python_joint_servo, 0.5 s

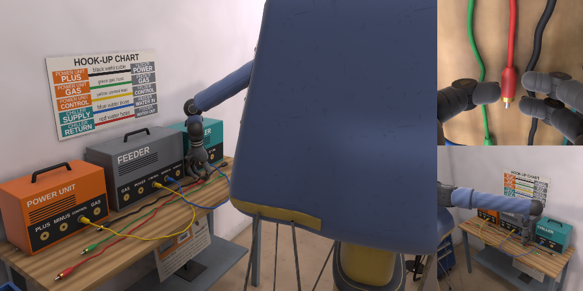R joints 75 70 -107 96 -63 -14 133, 611 -637 28, -1 -12 -99, 95 -32 3, 19, tips 0 -21 158, 15 21 160, -15 21 160. Torso joints 871. Base. Camera -77 784 719, 36 -88 -31, -93 -38 -1
arm.servo_j([1.315, 1.227, -1.874, 1.669, -1.094, -0.246, 2.323])
arm.gripper.move(0.019)
arm.move_thumb(0.000, -0.021, 0.158)
arm.move_index(0.015, 0.021, 0.160)
arm.move_middle(-0.015, 0.021, 0.160)
torso.move(0.871)
base.move(0.000, 0.000, 0.000)

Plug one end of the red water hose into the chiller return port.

arm.servo_j([1.300, 1.203, -1.876, 1.633, -1.099, -0.226, 2.313])
arm.gripper.move(0.016)
arm.move_thumb(0.000, -0.020, 0.158)
arm.move_index(0.015, 0.019, 0.160)
arm.move_middle(-0.015, 0.019, 0.160)
